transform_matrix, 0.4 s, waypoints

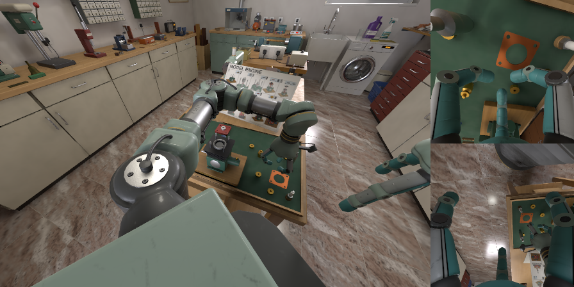R 383 -3 292, 0 0 -100, 0 100 0, 142, tips 0 -82 147, 71 41 147, -71 41 147. L 464 246 60, 0 0 -100, -22 -97 0, 29, tips 0 23 132, 20 -11 133, -20 -12 133. Base. Head 59 45. Camera 69 71 539, 37 61 -70, 85 -52 0
right matrix: -1.000 0.002 -0.004 0.383 0.002 1.000 -0.001 -0.003 0.004 -0.001 -1.000 0.292; gripper: 0.142; thumb: 0.000 -0.082 0.147; index: 0.071 0.041 0.147; middle: -0.071 0.041 0.147
left matrix: 0.974 -0.224 -0.004 0.464 -0.224 -0.974 0.001 0.246 -0.004 0.000 -1.000 0.060; gripper: 0.029; thumb: 0.000 0.023 0.132; index: 0.020 -0.011 0.133; middle: -0.020 -0.012 0.133
base: 0.000 0.000 0.000
head: 1.022 0.779

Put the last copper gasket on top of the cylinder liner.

right matrix: -1.000 0.002 -0.003 0.383 0.002 1.000 -0.001 -0.003 0.003 -0.001 -1.000 0.292
left matrix: 0.967 -0.255 0.000 0.472 -0.255 -0.967 -0.002 0.239 0.000 0.002 -1.000 0.007
base: 0.000 0.000 -0.001
